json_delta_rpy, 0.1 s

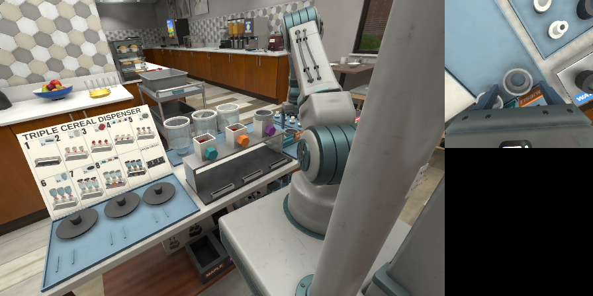R 526 -379 67, 0 0 -100, -43 -90 -1, 87. Base. Camera -144 337 502, 78 -37 -50, -46 -88 -7

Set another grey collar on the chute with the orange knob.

{}
